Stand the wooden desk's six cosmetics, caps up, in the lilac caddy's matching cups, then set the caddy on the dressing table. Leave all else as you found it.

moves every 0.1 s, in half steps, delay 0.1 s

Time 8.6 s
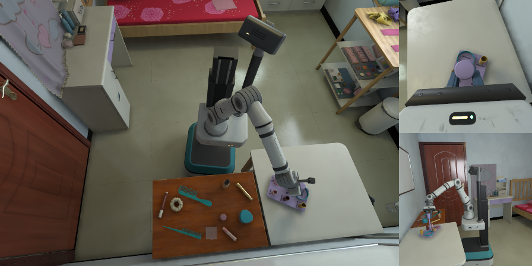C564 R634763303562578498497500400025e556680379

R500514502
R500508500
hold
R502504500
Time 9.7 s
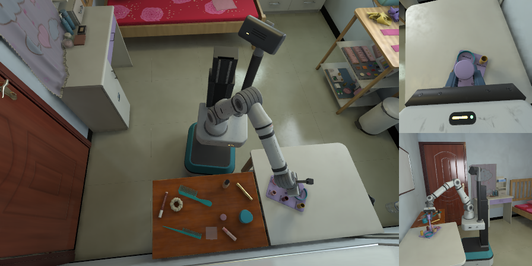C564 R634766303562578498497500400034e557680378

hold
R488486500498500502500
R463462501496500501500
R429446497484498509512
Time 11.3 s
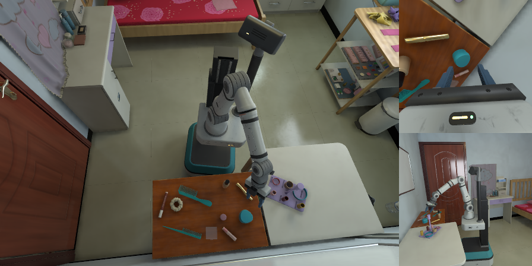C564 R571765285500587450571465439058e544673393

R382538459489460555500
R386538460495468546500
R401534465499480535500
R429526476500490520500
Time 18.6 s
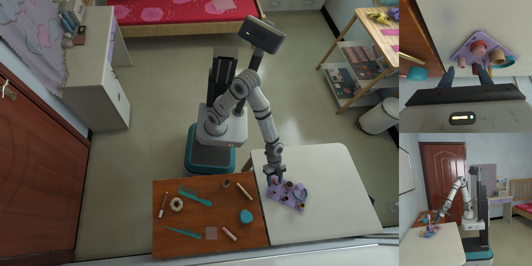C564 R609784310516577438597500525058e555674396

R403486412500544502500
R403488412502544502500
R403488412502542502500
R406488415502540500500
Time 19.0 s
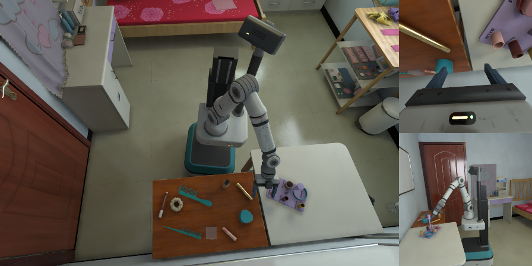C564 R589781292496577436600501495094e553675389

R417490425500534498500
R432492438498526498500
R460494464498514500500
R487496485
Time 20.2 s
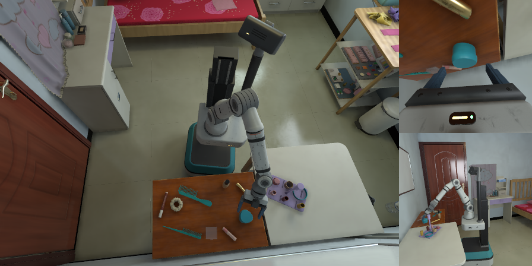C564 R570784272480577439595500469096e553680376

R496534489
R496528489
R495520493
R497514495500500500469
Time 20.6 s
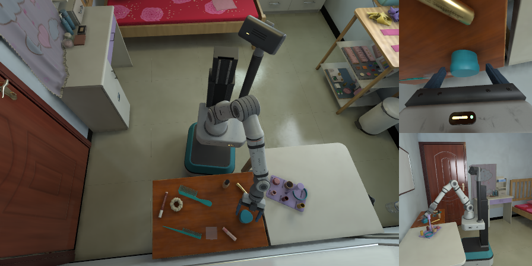C564 R569791270480577439595500469096e555683370

R498508498
R500504498
hold
hold
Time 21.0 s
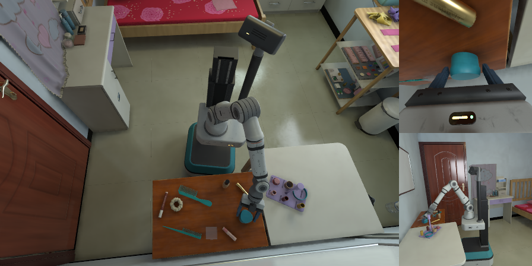C564 R569793269480577439595500469076e555684368

hold
hold
hold
R500498500500500500495
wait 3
R500470502
R503438505
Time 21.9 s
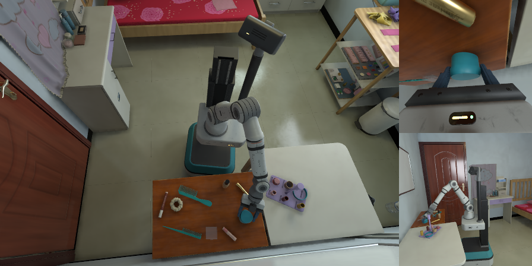C564 R569793269480577439595500469069e555684368

R519412516500498500500
R541412530500496500500
R567444552500494500500
R586484570500494500500
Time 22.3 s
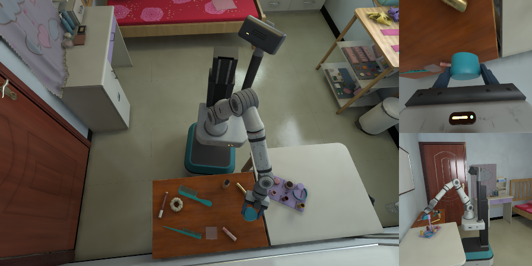C564 R571780271481577439595500470069e553679378

R592506583500494500500
R586504592500494500500
R578494601502494500500
R574490602502494500500
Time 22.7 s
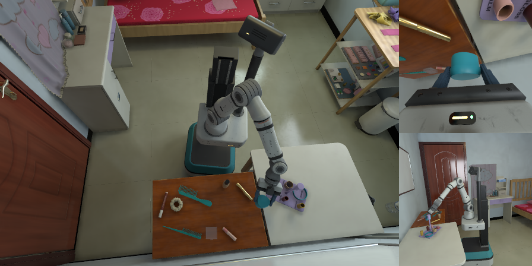C564 R590776289483576438597500474069e556677387

R571484605500492498500
R569482607500492498500
R569480607502492500500
R572480601502492500500
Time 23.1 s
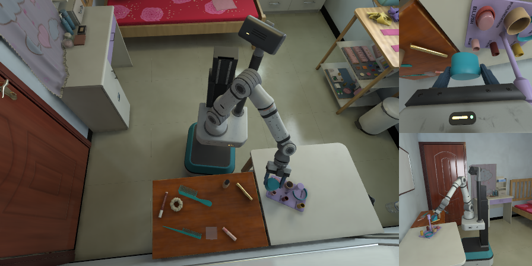C564 R605773310487576437598500479069e556674398

R582484593502492500500
R593488575500494498500
R603504528500494498500
R605518475500492500500
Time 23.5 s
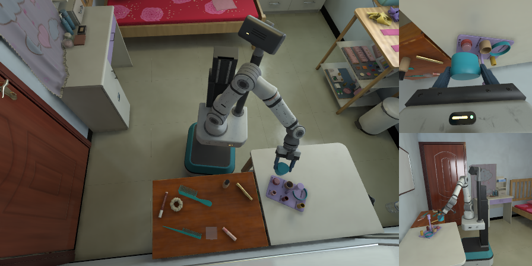C564 R621769329490577437599500484069e558674404

R591532430502492500500
R573536406500494500500
R559538395498494498500
R554540398
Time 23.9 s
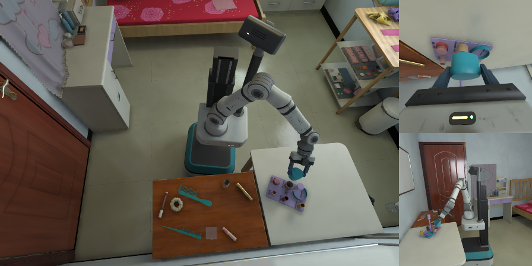C564 R640774319492577437599501489069e575681395

R543542417500496500500
R530540439
R515524466
R505508487
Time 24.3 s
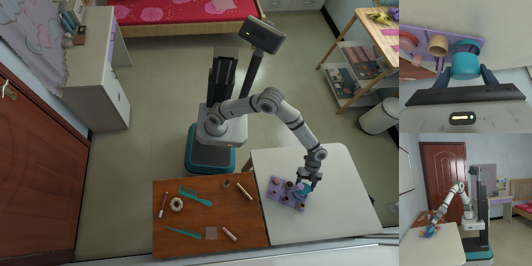C564 R649783303494577437600501491069e586690384

hold
hold
R500510500
R500518500498500498500
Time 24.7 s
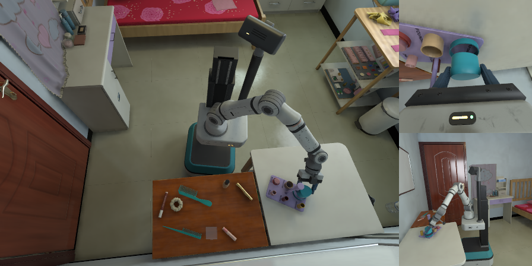C564 R650784301494577436600501491069e587691382

R500524500
R498520500
R500520500
R500518500
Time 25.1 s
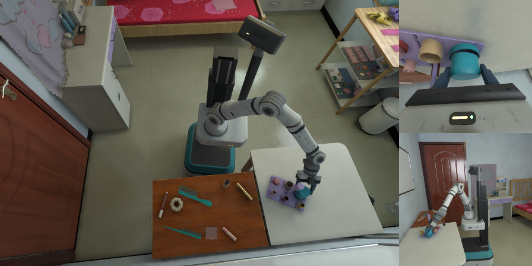C564 R650788301495577436600499491069e588692382

R500516500
R500510500500500500514
R500504500
hold
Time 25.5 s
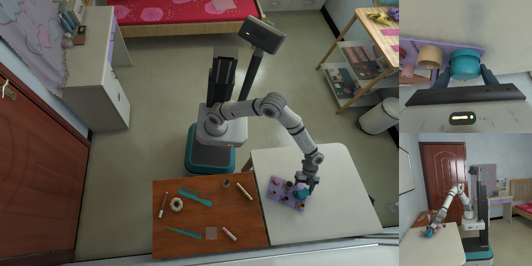C564 R650792301495577436600500491070e589693381

hold
hold
hold
R495468513
R488436528500498498465
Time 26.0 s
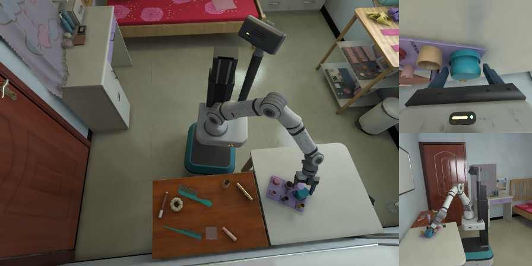C564 R650792301495577436600500491083e589693381

R460420547
R430430556
R403446559504500503500
R389462560505502505500
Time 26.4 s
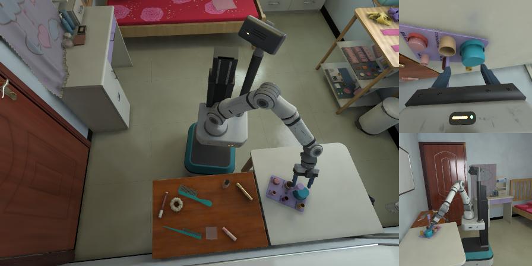C564 R642778309496577436600498492067e578683389

R381476557507504505500
R377480556507506505500
R376480553506506503500
R378478552504508501500
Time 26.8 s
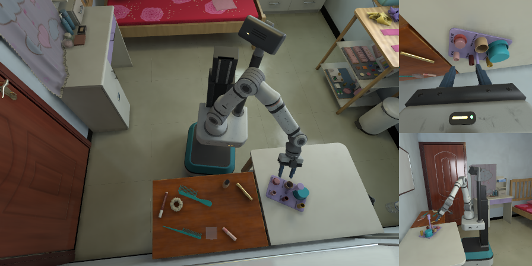C564 R618771320493579439600502491048e558674401

R378472550502508498500
R381468546501510496500
R378464531497516493500
R375464513496522491500
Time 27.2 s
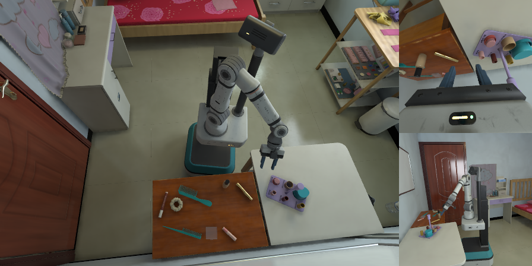C564 R594766330491580440599500485048e537670415

R373478484497532493500
R373494461502538498500
R377508442506542503500
R382514436507542503500
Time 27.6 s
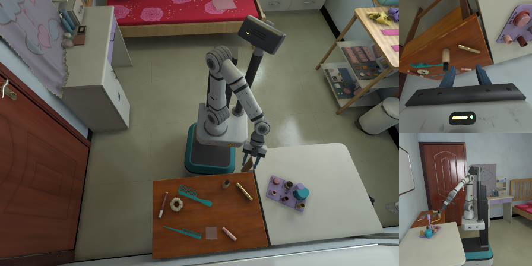C564 R569761328483580442594495466048e527671427

R396518437507538505500
R416518447505532505500
R449510468504520503500
hold
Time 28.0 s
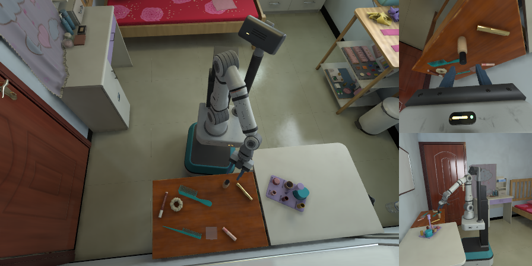C564 R548765316468582452582499443048e535670419

R496500497
hold
hold
hold
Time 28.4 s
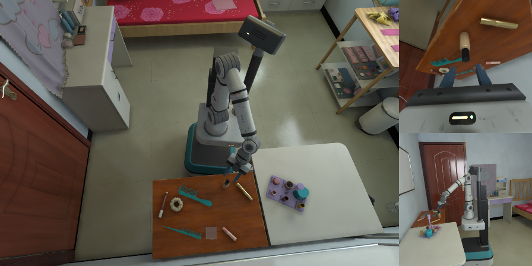C564 R545765315466582454580500440048e536670417

R497522493
R492544486
R491552484
R492544488
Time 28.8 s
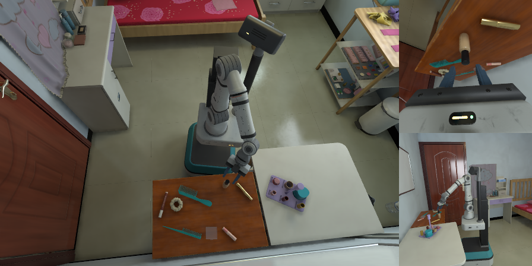C564 R545769313466582454580500440048e537670413

R495534493
R495526493500498500500
R497520495
R497514495500500500470
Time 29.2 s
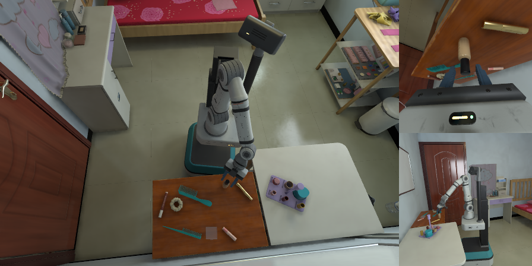C564 R543777311466582454580500441048e539671407

R498508498
R498504498
hold
hold
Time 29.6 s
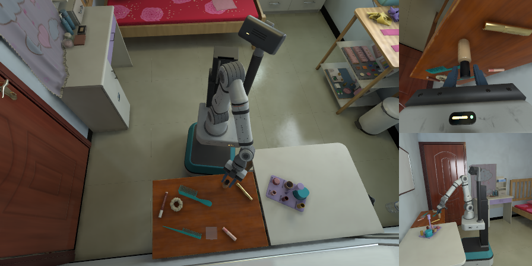C564 R543779311466582454580500441032e540671405

hold
hold
R500498500500500500494
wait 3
R512474502498498500505
R528448503
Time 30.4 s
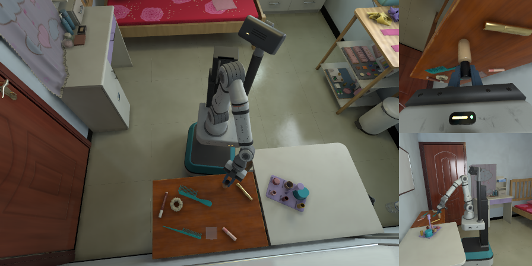C564 R543779311466582454580500441022e540671405

R564440508500496500500
R596450508502492500500
R620462509500488500500
R626472512500486500500
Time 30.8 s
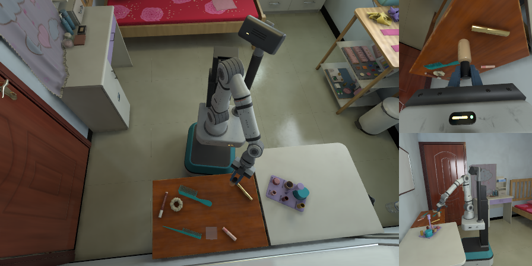C564 R555769312467582453582500443022e539670410

R628480512500486500500
R630482511500484498500
R630482511500484498500
R630482511500482498500
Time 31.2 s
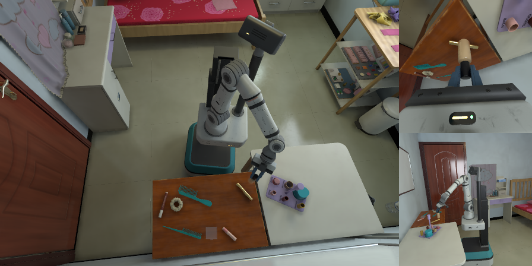C564 R577764314471581450587500450022e544671407

R630484511500482500500
R630482513500484500500
R630482511500484500500
R627486508500486498500
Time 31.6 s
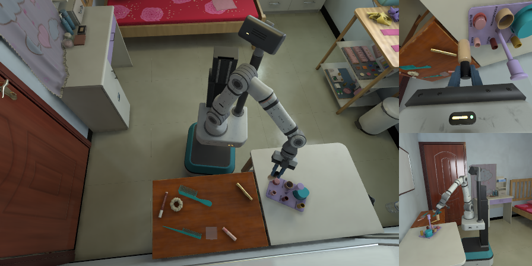C564 R607760317478582447593500462022e554673402

R619502494500488498500
R604518477500488500500
R562536461
R520542457500494498500
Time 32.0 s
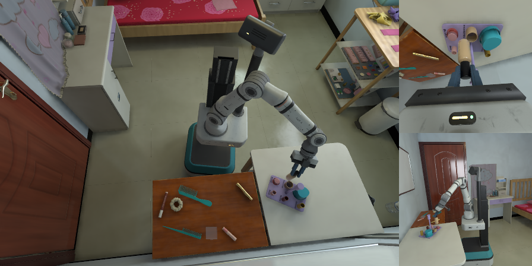C564 R631760317483582445596501471022e568678395

R498530469
hold
hold
hold
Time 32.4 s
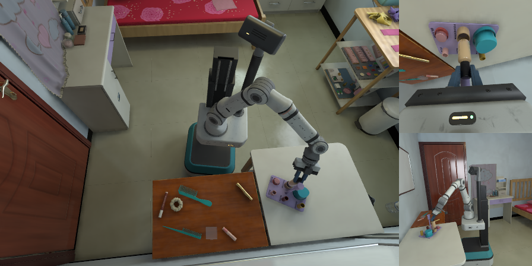C564 R634766311485582445596500473022e572681391

hold
R500510500498500502500
R498522500
R500526500
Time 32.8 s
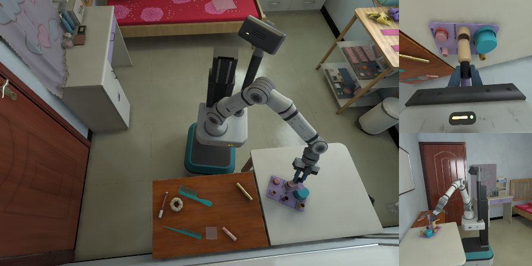C564 R634766311485582445596500473022e573681391

R500522500
R500528502
R500536502
R500532500
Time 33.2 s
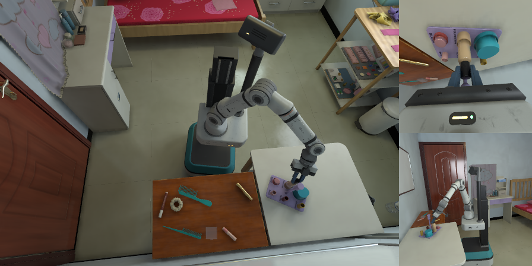C564 R634773311484581444596500473022e575682390

R500522500
R500512500
R500508500500500500513
hold
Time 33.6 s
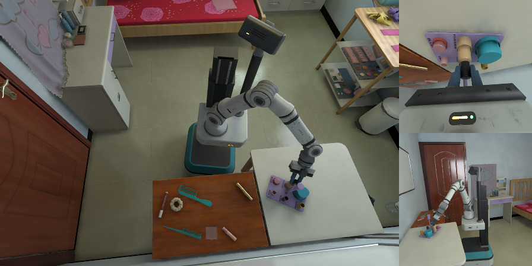C564 R634777311484581444596500473022e576683389

hold
hold
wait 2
R502466511501502496500
R504430521500508490507
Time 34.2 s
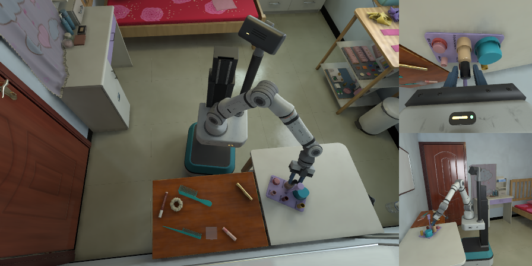C564 R634778311484581444596500473035e577683389

R503402529497522471500
R499402526499536455500
R486408520500546447500
R471420513502552445500
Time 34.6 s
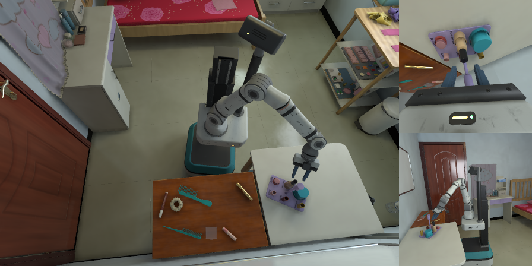C564 R635761316492583445590483460042e567678395

R456442504506556450500
R444460495511558455500
R439478488514560458500
R436490484514562460500
